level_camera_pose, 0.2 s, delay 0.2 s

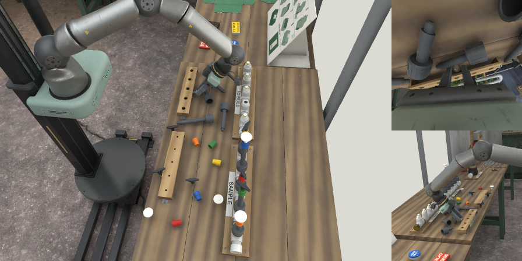R -32 935 876, -62 78 -4, -18 -19 -97, 24. Camera 959, -4 81 58, 100 5 0
R492734469438578496482481403024

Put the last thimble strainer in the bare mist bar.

R492734469437578496483481403000
